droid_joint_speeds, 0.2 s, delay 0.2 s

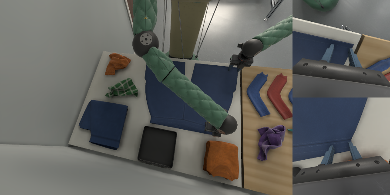R joints 72 -5 -102 54 81 -71 62, 833 243 15, 0 0 -100, 0 100 0, 46. L joints -10 63 -28 132 44 -83 50, 401 361 15, 0 0 -100, 0 100 0, 45. Torso joints 826. Base. Camera 998 1 881, -32 -19 -93, -21 97 -13

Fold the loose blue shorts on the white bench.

[0.00, 0.02, 0.00, 0.03, -0.01, 0.00, 0.00, 0.67, 0.02, -0.03, -0.01, 0.00, -0.01, -0.02, 0.00, 0.68, 0.000, 0.000, 0.000, 0.00]
